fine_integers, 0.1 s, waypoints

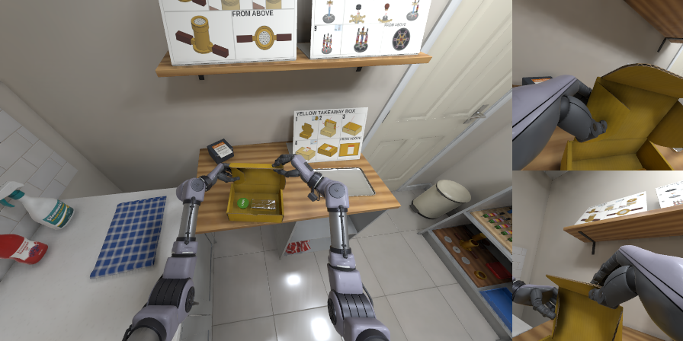R 674 -77 267, 33 82 -47, 64 17 75, 2, tips 15 37 124, 21 54 126, 5 54 125, -11 52 122, -28 49 109. L 714 86 163, 15 -85 -51, -98 -6 -17, 17, tips 15 -33 123, 22 -65 125, 5 -66 124, -12 -64 121, -32 -64 110. Base. Head 0 50. Camera 237 0 766, 64 0 -77, 0 -100 0
67398,-7711,26723,-11865,-23258,-15668,187,1511,3667,12431,2097,5355,12560,500,5352,12482,-1117,5180,12205,-2848,4902,10899,71378,8592,16348,16238,-16802,10943,1685,1532,-3347,12315,2209,-6511,12492,500,-6552,12437,-1229,-6395,12126,-3160,-6394,10971,0,0,0,17,8730

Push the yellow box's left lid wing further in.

67349,-7724,26746,-11751,-23314,-15646,623,1511,3365,12433,2147,5805,12560,500,5752,12482,-1168,5634,12150,-2948,5150,10849,70988,8586,16351,16277,-16883,10965,40,1581,-3595,12212,2209,-6263,12439,500,-6460,12432,-1239,-6324,12132,-3196,-6417,10974,-1,5,0,2,8785
